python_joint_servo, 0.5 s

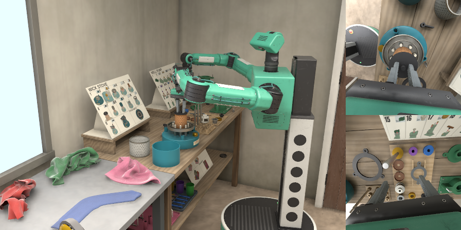R joints 108 62 -97 102 -80 96 48, 566 -373 998, 0 0 -100, -14 -99 0, 79. L joints 103 31 -93 106 101 -91 -28, 538 90 980, 1 1 -100, 98 -21 1, 24. Torso joints 543. Base. Camera 256 2037 1570, 16 -94 -30, -99 -17 0
right.servo_j([1.880, 1.079, -1.699, 1.776, -1.399, 1.681, 0.836])
right.gripper.move(0.079)
left.servo_j([1.800, 0.546, -1.622, 1.849, 1.761, -1.582, -0.485])
left.gripper.move(0.024)
torso.move(0.543)
base.move(0.000, 0.000, 0.000)

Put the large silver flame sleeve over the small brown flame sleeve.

right.servo_j([1.881, 1.078, -1.699, 1.775, -1.398, 1.683, 0.837])
left.servo_j([1.832, 0.580, -1.615, 1.807, 1.790, -1.614, -0.558])
